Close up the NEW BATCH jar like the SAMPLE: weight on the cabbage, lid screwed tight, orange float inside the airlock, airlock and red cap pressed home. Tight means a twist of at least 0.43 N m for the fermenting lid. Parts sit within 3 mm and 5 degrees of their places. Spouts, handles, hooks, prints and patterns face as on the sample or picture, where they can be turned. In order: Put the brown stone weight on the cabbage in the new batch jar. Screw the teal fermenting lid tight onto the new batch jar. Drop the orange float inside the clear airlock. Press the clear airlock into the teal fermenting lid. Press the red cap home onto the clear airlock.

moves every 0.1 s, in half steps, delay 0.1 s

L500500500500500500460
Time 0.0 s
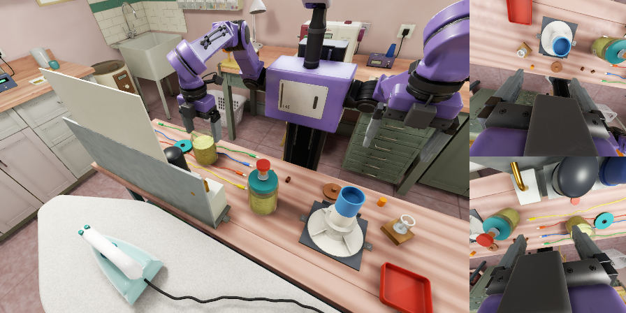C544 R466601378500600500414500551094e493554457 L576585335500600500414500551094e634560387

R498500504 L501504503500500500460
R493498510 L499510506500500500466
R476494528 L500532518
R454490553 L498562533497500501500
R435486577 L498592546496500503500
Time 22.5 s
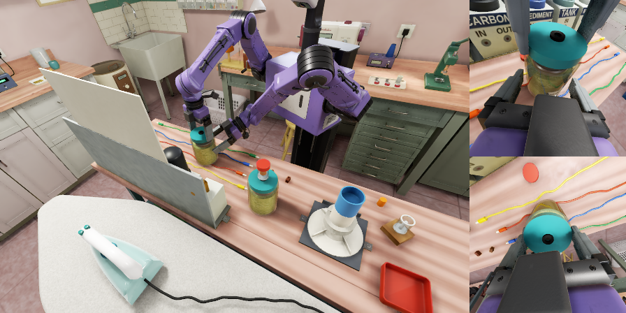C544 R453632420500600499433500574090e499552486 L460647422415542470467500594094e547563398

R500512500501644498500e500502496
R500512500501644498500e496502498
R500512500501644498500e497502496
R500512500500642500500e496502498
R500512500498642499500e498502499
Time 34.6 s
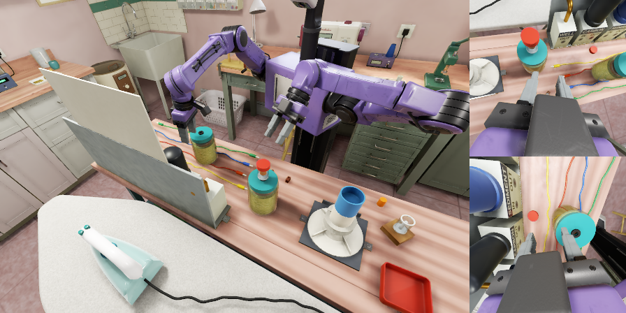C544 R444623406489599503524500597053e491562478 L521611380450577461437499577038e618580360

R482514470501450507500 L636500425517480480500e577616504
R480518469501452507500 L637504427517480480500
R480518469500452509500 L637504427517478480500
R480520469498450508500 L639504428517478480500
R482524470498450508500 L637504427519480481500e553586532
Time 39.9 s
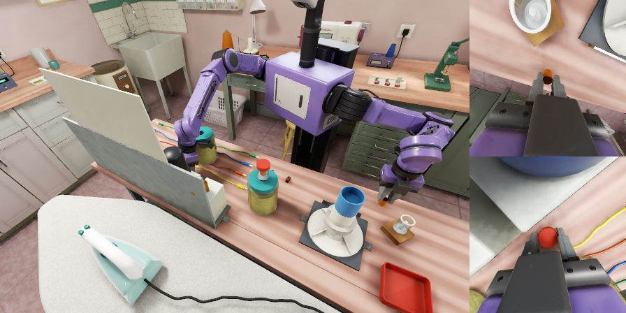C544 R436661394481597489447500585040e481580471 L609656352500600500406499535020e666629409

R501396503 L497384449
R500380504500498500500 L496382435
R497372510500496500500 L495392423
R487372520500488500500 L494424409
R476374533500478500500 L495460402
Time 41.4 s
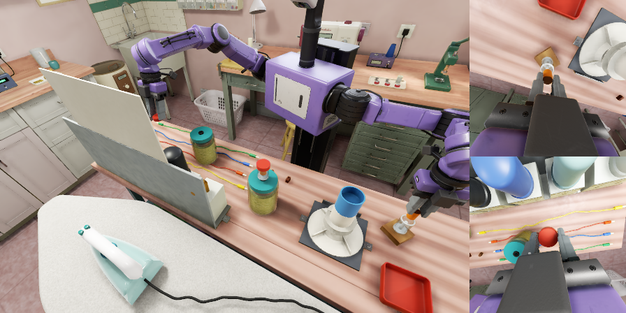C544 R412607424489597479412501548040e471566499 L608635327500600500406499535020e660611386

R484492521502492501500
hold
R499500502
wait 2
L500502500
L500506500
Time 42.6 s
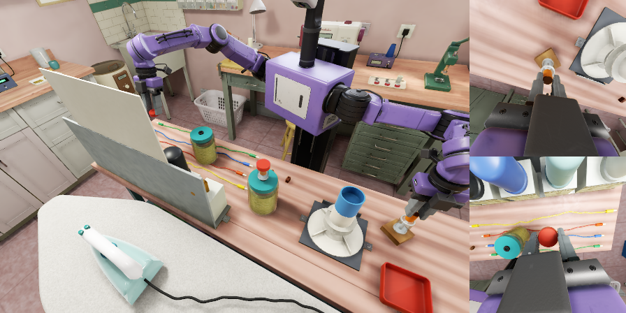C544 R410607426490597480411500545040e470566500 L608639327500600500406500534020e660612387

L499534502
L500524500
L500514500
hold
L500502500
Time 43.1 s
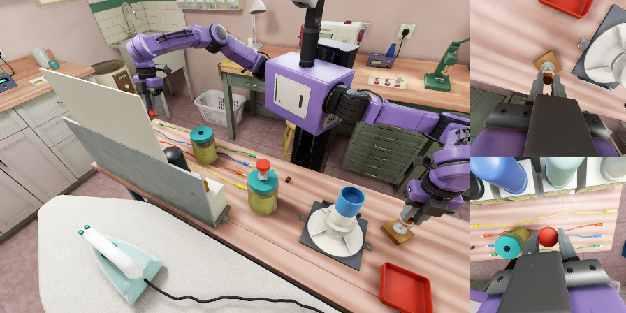C544 R410607426490597480411500545040e470566500 L608645327500600500406500535020e660615388

hold
hold
L500500500500500500532
hold
hold
hold
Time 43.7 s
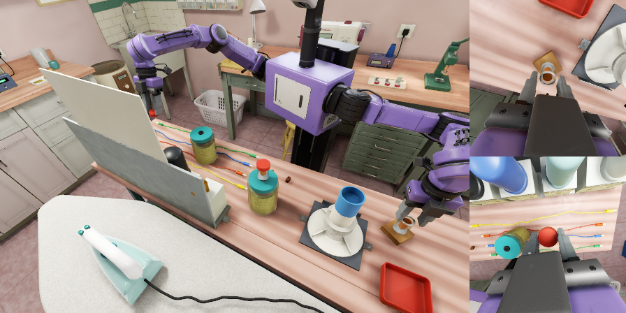C544 R410607426490597480411500545040e470566500 L608645327500600500406500535052e660615388

hold
hold
hold
hold
hold
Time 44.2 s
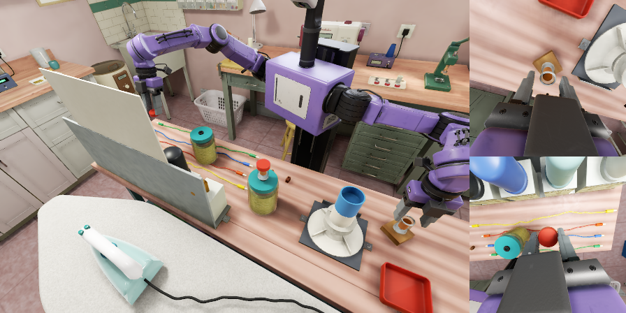C544 R410607426490597480411500545040e470566500 L608645327500600500406500535052e660615388

hold
hold
L499504502497502501500
L499508502494504503500
L500518500486508506500
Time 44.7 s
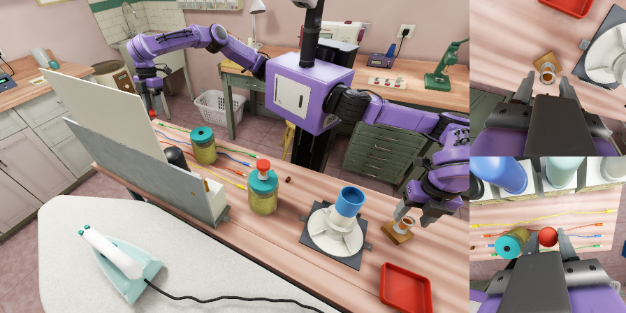C544 R410607426490597480411500545040e470566500 L608646327500600499406500535052e660616388

L500528500479512509500
L499532497477514510500
L498532499479512509500
L496524498486508506500
L497516501492504503476
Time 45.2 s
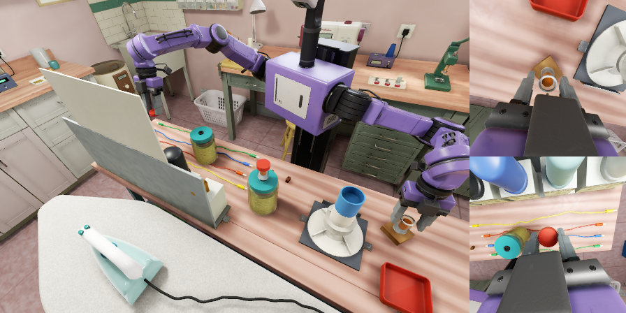C544 R411607426490597480411500545040e470566500 L608651327493599486409500542052e662625394

hold
L500502500
L500502500502500501492
hold
hold
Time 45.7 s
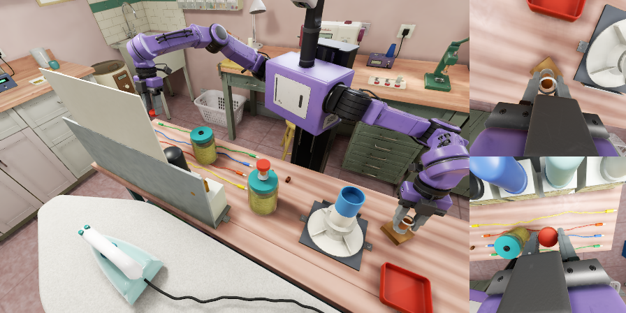C544 R410607426490597480411500545040e470566500 L608652327492598484410500543033e662627396

hold
L500496500
L500488500
L496468503
L487448507500502500500
L464436522500508500500
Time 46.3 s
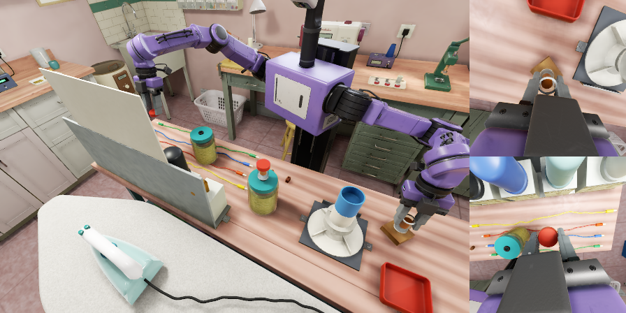C544 R410607426490597480411500545040e470566500 L608650327492598485410500543033e662626395

L437434539500514500500
L410438555500520500500
L394442564500524500500
L387446569500526500500
L383446572500526500500
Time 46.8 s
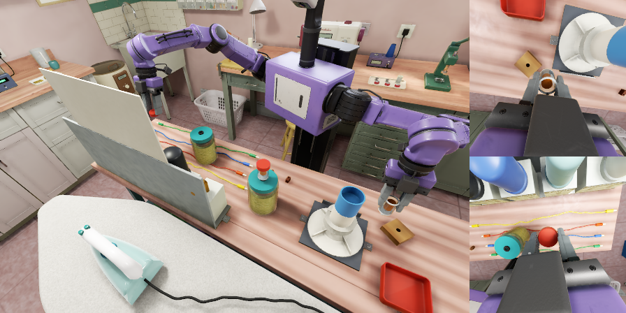C544 R410607426490597480411500545040e470566500 L593637335491598485415500553033e661618389

L382448574502526501500
L382446574502526501500
L382448574502526501500
L382446574500526500500
L381446573500526500500
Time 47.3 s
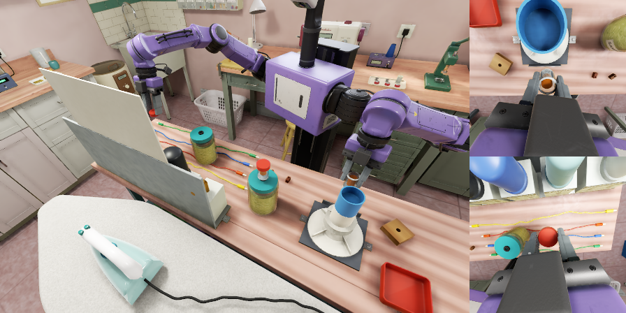C544 R410607426490597480411500545040e470566500 L569626350489598487426500567033e651610374

L381446573500524500500
L381446571502526501500
L383446572501526503500e366466437
L383446572501526503500
L384448575499524502500
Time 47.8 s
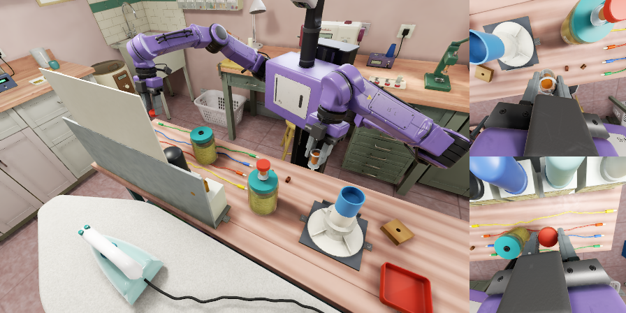C544 R410607426490597480411500545040e470566500 L545615364487599490439500579033e626605356

L381458576500524500500
L379468576500526500500
L377482576499526502500
L376492577501526503500
L374498576501526503500
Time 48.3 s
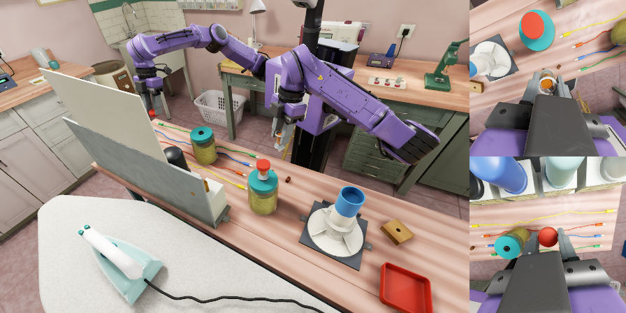C544 R410607426490597480411500545040e470566500 L521608379486599492454501589033e598595352

L374500576501526503500
L372500575501526503500
L373502578501526503500
L373502578499526502500
L373502578499526502500e375506566
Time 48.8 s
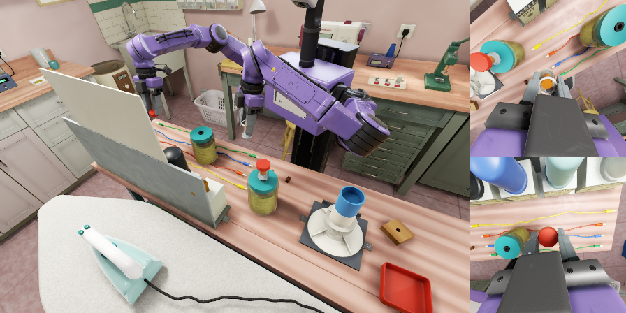C544 R410607426490597480411500545040e470566500 L493608396484599495472500596033e566590360

L372500575501526503500e380512575
L372502575501526503500e383516586
L372502575501526503500e393506597
L375502575501524503500e404498606
L381504571501524503500e415498611
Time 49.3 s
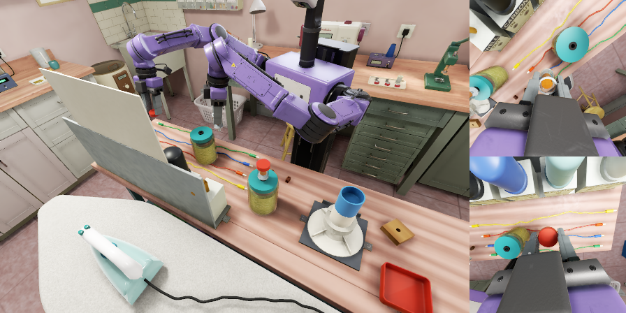C544 R410607426490597480411500545040e470566500 L470608410484599498488500599033e547591373

L392510563499522502500e428504611
L420520546498516504500
L450530526
L475528509500504504500
L491520500
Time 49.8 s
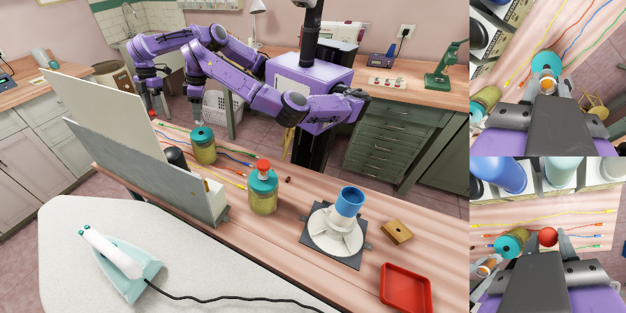C544 R410607426490597480411500545040e470566500 L452612421483599500500500600033e533592393

L497510496
L499504497500500500500
hold
hold
hold
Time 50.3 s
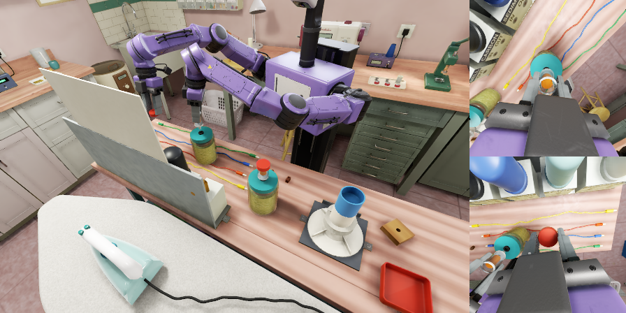C544 R410607426490597480411500545040e470566500 L452613421482598500501500600033e533593392

hold
L503504499
L502510501
L501520498
L501528498
L501534498e499526488
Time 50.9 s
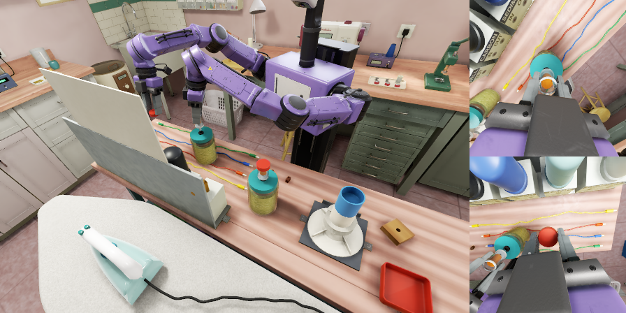C544 R410607426490597480411500545040e470566500 L452616421482598500501500600033e533595391

L501534498e498528490
L500536500
L500536500
L500532500
L498534499
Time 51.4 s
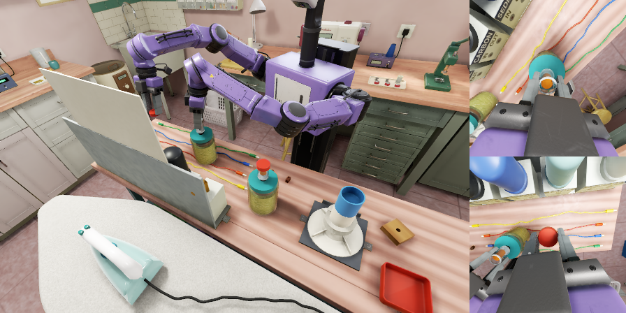C544 R411606426490597480411500545040e470566500 L452620421481598500500500600033e533598390

hold
hold
L496534500
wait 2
L496524498
L496516498
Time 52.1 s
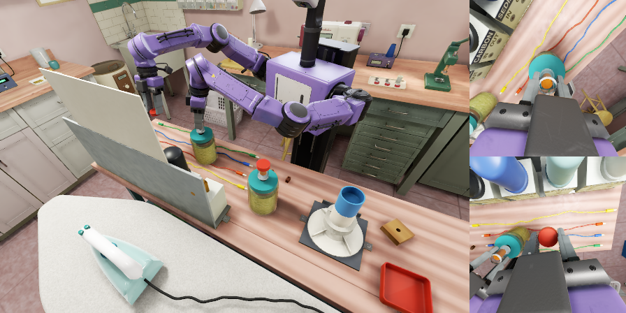C544 R411606427489597480411500545040e470566500 L452620421480598499501501600033e533599389

L496506498
L498500499
L498498499
hold
L500498500
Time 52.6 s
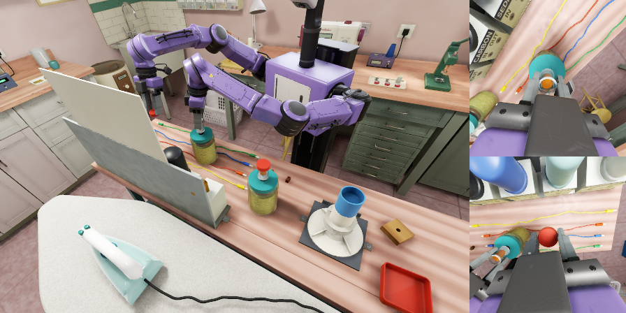C544 R410607426490597480411500545040e470566500 L452620421483598500501500600033e533598390

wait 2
L500492500
L500486500e496498507
L500480500
L502480501
L500488500
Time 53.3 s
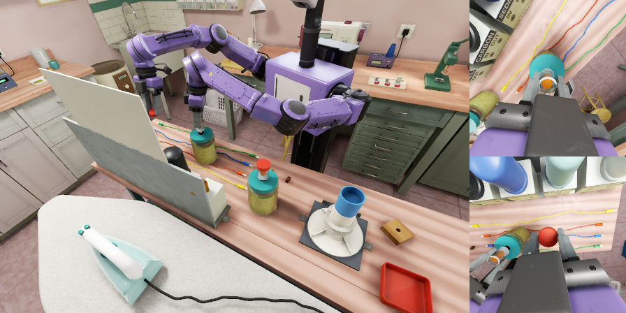C544 R410607426490597480411500545040e470566500 L452618421483598500501500600033e533597390

L500500500
L500512500
L500520500
L501520498
L500518500500500500510
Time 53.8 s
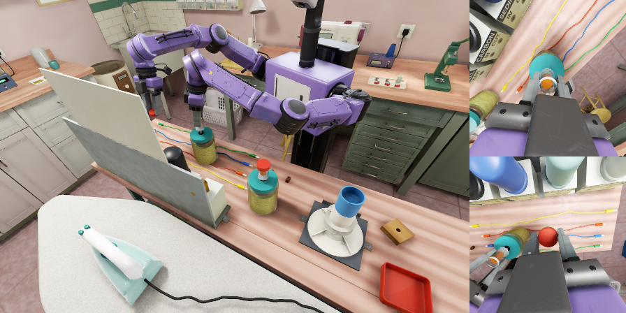C544 R410607426490597480411500545040e470566500 L452618421482598500501500600033e533597390

L500510500500500500507
hold
hold
hold
hold
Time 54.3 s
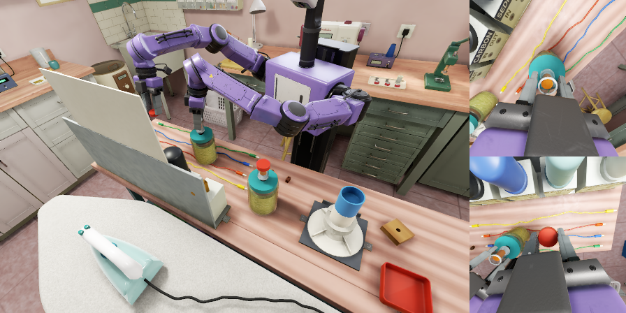C544 R410607426490597480411500545040e470566500 L452620421483598500501500600040e533598390

hold
hold
hold
L502490501
L502478501
L502462501
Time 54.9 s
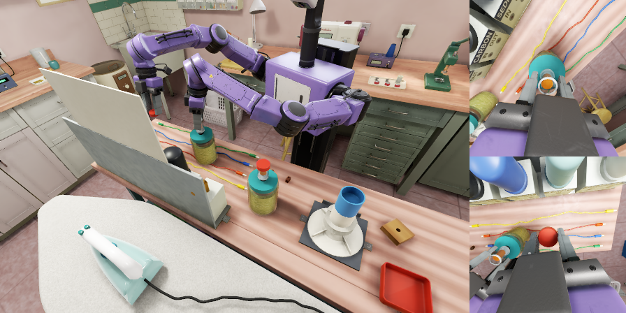C544 R410607426490597480411500545040e470566500 L452620421483598500501500600040e533598390

L502452501501500498500e496472521
L502456501501500489500
L502466501500500478500
L502482501499500472500e485452580
L502492501499500472500e487458586
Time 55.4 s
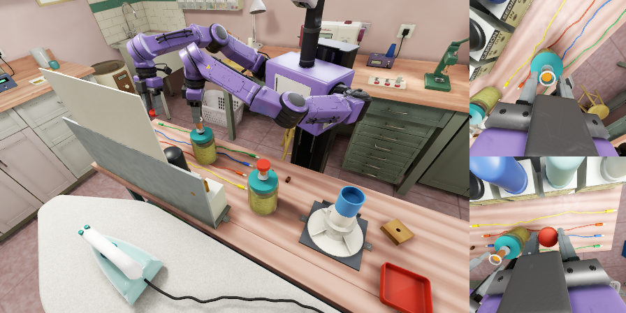C544 R411607426490597480411500545040e470566500 L452612421487599500501500600040e532592395

hold
L503498499500500491500
hold
hold
hold
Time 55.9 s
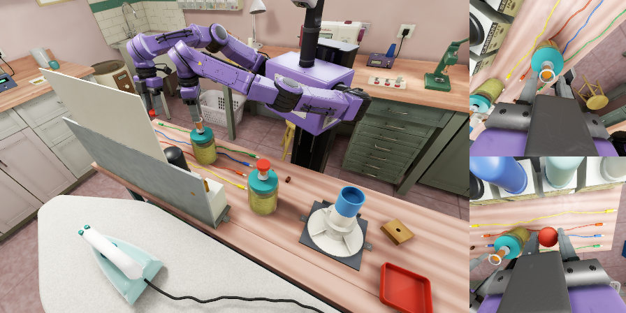C544 R410607426490597480411500545040e470566500 L453611421500600500501500600040e530586406

L500500500500500500478
hold
hold
hold
hold
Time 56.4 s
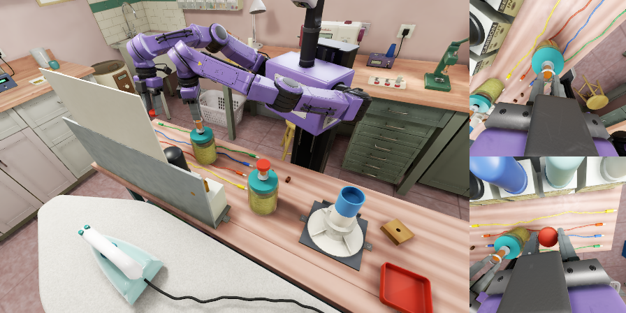C544 R410607426490597480411500545040e470566500 L453611421500600500501500600018e530586406

L500506500
L502510501
L500516500e504500488
L500516500
L500512500
hold
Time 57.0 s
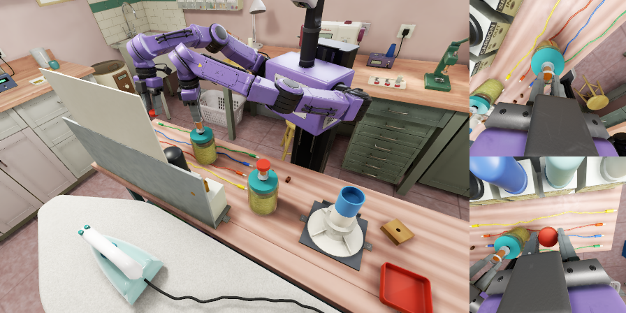C544 R410607426490597480411500545040e470566500 L453614421500600500501500600018e530587405

hold
hold
L500510500
L500516500
L500526500
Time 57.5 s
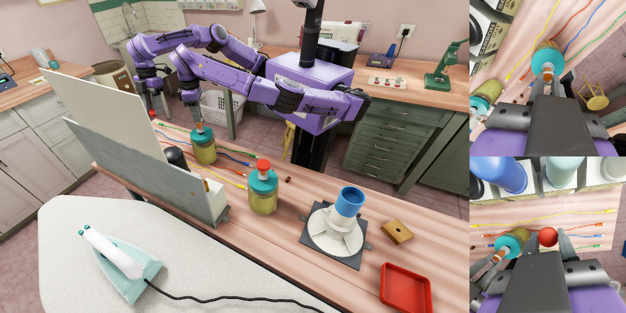C544 R411607426490597480411500545040e470566500 L453614421500600500501500600018e530586404

L499536502
L499542502
L497546501
hold
L496546500
